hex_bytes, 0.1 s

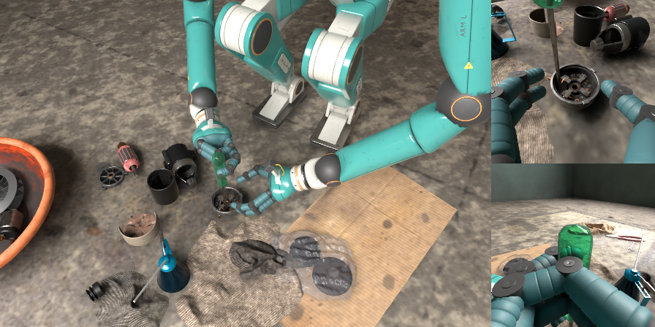R -73 636 483, 25 3 -97, -97 -8 -25, 0, tips 0 2 131, 12 -33 55, -12 -32 54. L -42 773 531, -89 45 7, 8 0 100, 66, tips 0 42 145, 12 -41 147, -12 -40 146. Camera 846, -3 78 63, 100 4 0

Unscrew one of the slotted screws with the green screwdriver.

8007FF800800800800FFF8008008008008008008008008008817D27B77EA8E57CA9868007E8800800822800800826800
